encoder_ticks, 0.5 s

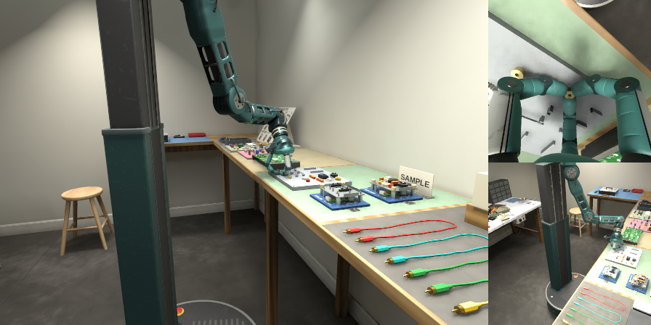R joints -46 14 70 -35 -104 -63, 360 205 -3, 0 1 -100, -28 96 1, 8, tips 0 -12 135, 10 6 135, -11 6 135. Torso joints 811. Base. Camera 154 -867 277, 5 98 -20, 100 -6 -2
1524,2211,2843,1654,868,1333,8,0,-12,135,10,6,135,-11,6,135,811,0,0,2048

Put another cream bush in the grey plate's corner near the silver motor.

1540,2198,2901,1643,839,1295,0,0,-9,133,4,2,130,-4,3,130,811,0,0,2048
